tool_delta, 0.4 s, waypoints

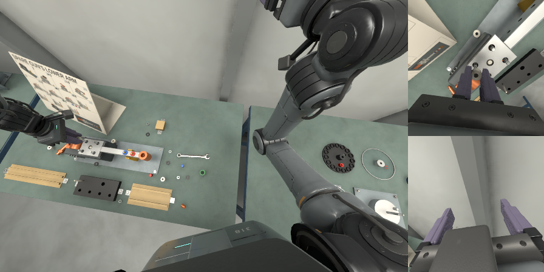R 155 152 369, -21 14 97, 98 0 21, 94. L -534 545 167, 0 100 0, 36 0 -93, 20. Base. Camera 721, 0 95 31, 100 0 0

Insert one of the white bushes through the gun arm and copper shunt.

R500500500 L499499502500500500480 B500500500
